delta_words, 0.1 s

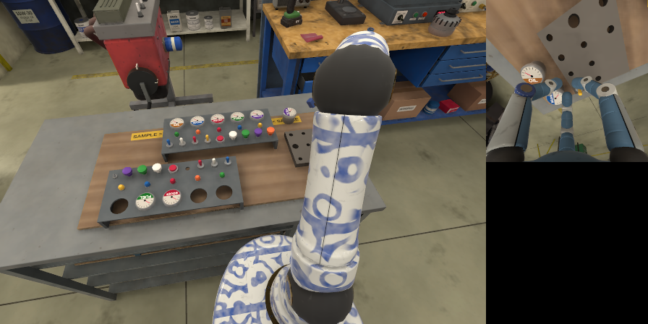R 284 550 516, -1 100 -1, 77 1 63, 19, tips 0 -17 146, 15 9 147, -15 9 147. Base. Camera 1542, 0 80 60, 100 0 0

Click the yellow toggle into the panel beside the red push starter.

R right 51 down 14 away 8 tipaway 0 open 1t500500500i500500500m500501500 B500500500
